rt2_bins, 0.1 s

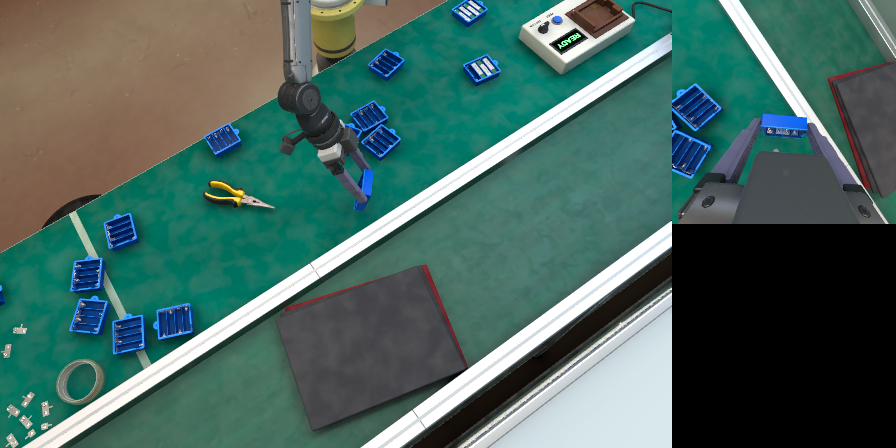R 494 169 848, 10 44 -89, 98 9 15, 67. Camera 1034 299 1786, -42 -16 -89, -20 98 -8

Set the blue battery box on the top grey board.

0 136 130 129 121 123 139 66
